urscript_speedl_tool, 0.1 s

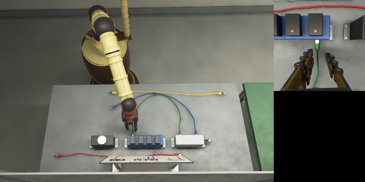R -66 1461 422, 1 99 -16, -100 1 -4, 33. Base. Camera 1546, -2 91 42, 100 2 0

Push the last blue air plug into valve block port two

speedl(in_tool([-0.094, 0.049, -0.080, 0.33, 0.76, 0.52]), a=5)
rq_move(186)
set_base([0.000, 0.000, 0.00])
